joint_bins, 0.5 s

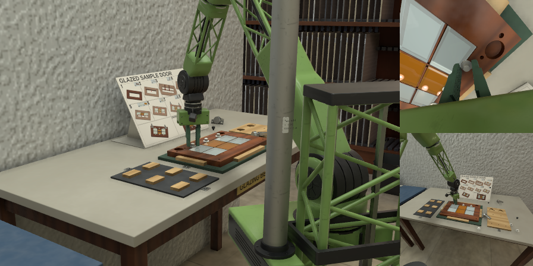R joints -17 34 120 0 26 16, 699 199 21, 0 0 -100, -2 100 0, 23. Torso joints 558. Base. Camera -910 575 497, 94 -23 -25, -24 -97 0

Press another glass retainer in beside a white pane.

144 123 119 129 143 122 57 128 128 128 128
